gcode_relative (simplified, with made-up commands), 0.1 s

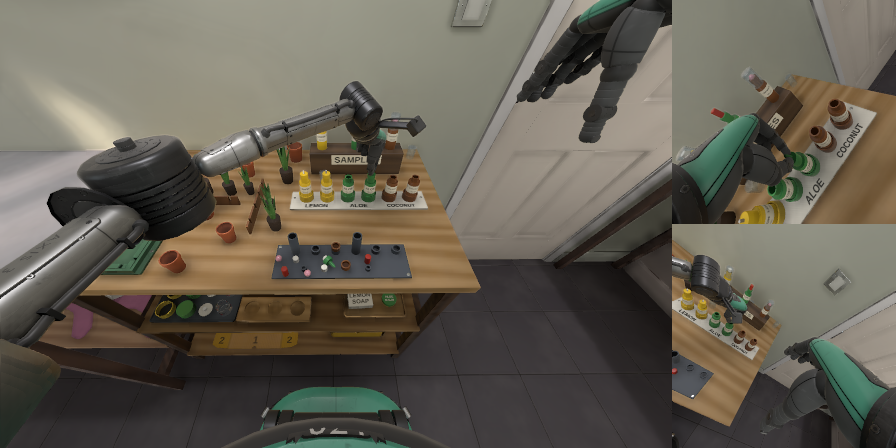R 425 -275 349, 0 -1 -100, 100 0 0, 96, tips 15 -12 123, 21 106 124, 4 106 125, -13 107 122, -28 104 102. L 641 -97 110, 0 0 -100, -92 38 0, 0, tips 15 -38 123, 17 -55 124, 7 -45 63, -10 -42 56, -22 -42 51. Base. Head 0 42. Camera 132 0 464, 66 0 -75, 0 -100 0

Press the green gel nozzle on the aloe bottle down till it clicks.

T2 G91 G1 X0.6 Y-0.6 Z0.0
T2 M100 (thumb) 0.1 1.0 0.0
T2 M100 (index) 0.1 -1.2 0.9
